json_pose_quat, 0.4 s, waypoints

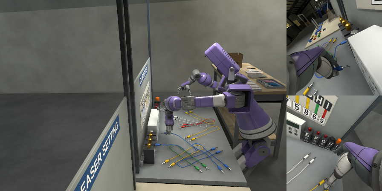R 462 -351 224, 0 0 -100, 99 -17 0, 96, tips 15 -12 123, 23 106 124, 6 106 125, -10 40 66. L 530 160 77, 6 1 -100, 35 -94 1, 8, tips 14 -34 125, 25 -57 126, 6 -58 125, -10 -42 57. Base. Camera 231 1660 899, 29 -90 -32, -96 -29 -5
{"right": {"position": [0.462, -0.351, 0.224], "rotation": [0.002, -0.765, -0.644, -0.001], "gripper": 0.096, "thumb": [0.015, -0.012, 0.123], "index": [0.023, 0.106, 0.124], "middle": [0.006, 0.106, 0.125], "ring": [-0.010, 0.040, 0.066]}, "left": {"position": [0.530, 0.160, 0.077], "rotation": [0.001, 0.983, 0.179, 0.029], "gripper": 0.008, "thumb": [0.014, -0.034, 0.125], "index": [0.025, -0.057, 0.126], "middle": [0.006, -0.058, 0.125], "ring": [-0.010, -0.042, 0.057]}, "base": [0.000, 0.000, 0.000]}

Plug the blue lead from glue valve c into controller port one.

{"left": {"position": [0.542, 0.166, 0.060], "rotation": [-0.002, 0.980, 0.197, 0.027], "gripper": 0.000, "thumb": [0.017, -0.051, 0.119], "index": [0.022, -0.047, 0.123], "middle": [0.006, -0.052, 0.122]}, "base": [-0.001, 0.000, 0.000]}
